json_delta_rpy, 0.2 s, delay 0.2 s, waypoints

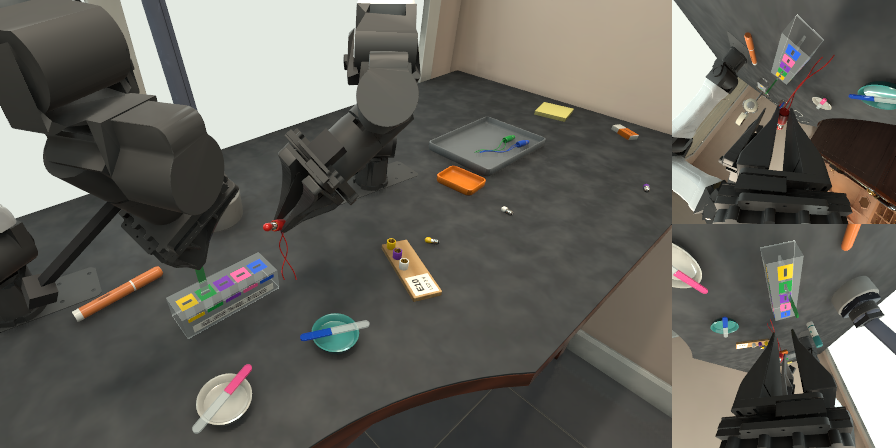R 240 -93 129, -30 50 -81, -94 -27 18, 20. L 233 30 124, -11 -81 -58, 87 20 -44, 13. Camera 623 -146 447, -66 43 -61, 54 84 0

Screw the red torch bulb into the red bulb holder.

{"right": {"position": {"x": 12.9, "y": 39.2, "z": 11.1}, "rotation": {"roll": 21.4, "pitch": -14.1, "yaw": 21.1}}, "left": {"position": {"x": 0.9, "y": -0.1, "z": -0.1}, "rotation": {"roll": 0.5, "pitch": 0.1, "yaw": 0.4}, "grip": 0.04}}
